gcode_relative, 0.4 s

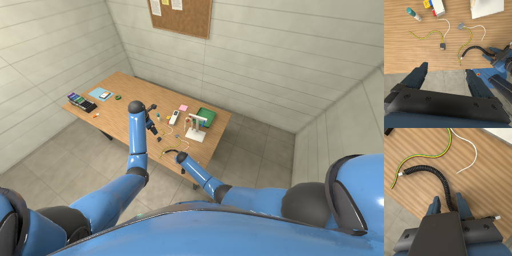R 483 45 817, 39 9 -91, 23 -97 0, 40. L 594 218 1078, 18 -2 -98, -76 -64 -13, 94. Camera 102 -6 1746, 57 -5 -82, -9 -100 0

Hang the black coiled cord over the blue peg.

T1 G91 G1 X3.4 Y1.2 Z-14.7
